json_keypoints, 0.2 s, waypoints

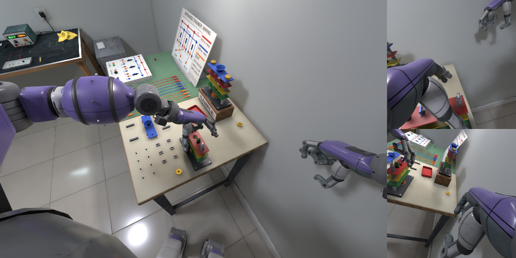R 327 -248 202, -7 16 -98, 91 42 0, 30, tips 16 16 107, 16 78 108, 6 44 74, -10 40 66. L 354 68 163, -28 -34 -90, -71 70 -5, 96, tips 15 12 123, 23 -106 124, 6 -103 126, -10 -40 66. Base. Camera 94 20 605, 56 16 -82, 27 -96 0
{"right": {"points": [335.7, -266.6, 320.4, 304.6, -258.1, 202.2, 349.8, -237.0, 202.4], "thumb": [15.8, 16.0, 107.3], "index": [15.9, 78.0, 107.7], "middle": [6.1, 43.6, 74.2], "ring": [-10.1, 40.5, 66.1]}, "left": {"points": [387.6, 108.6, 270.6, 312.8, 108.2, 160.2, 395.3, 26.8, 165.6], "thumb": [15.5, 11.7, 123.1], "index": [23.1, -105.6, 124.3], "middle": [6.2, -103.3, 126.0], "ring": [-9.8, -40.2, 66.0]}, "base": [0.0, 0.0, 0.000]}

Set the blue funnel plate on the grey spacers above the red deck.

{"right": {"points": [335.7, -266.6, 320.4, 304.5, -258.1, 202.2, 349.9, -236.9, 202.4], "thumb": [15.2, 15.8, 106.9], "index": [15.7, 78.1, 107.7], "middle": [6.1, 43.7, 74.2], "ring": [-10.1, 40.5, 66.2]}, "left": {"thumb": [15.5, 12.3, 122.9], "index": [23.4, -105.7, 124.5], "middle": [6.3, -105.7, 125.5], "ring": [-9.9, -40.2, 66.1]}, "base": [-0.1, 0.0, 0.000]}
